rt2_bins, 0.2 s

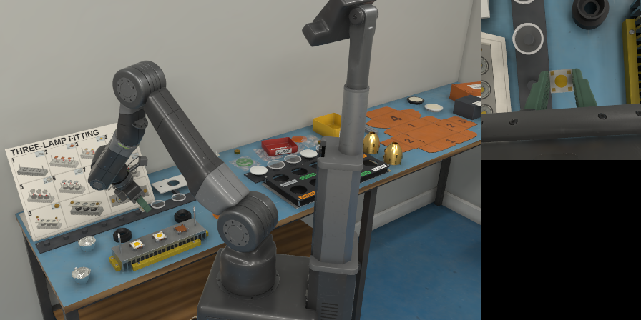R 459 -301 63, -33 -33 -88, -71 71 0, 29. Base. Camera -124 1055 975, 17 -87 -46, -98 -19 -1

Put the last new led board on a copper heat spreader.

0 91 154 139 128 128 128 201 128 128 128
